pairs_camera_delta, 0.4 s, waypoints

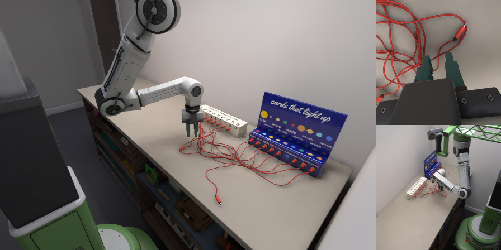R 20 41 931, 0 87 50, -99 5 -10, 25. Base. Camera 576, 0 -87 -50

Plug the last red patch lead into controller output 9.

position x=-37 y=+17 z=-10 rotation rx=-0.3 ry=+22.1 rz=+12.9 | base forward=+0 left=+0 turn_left=+0.0
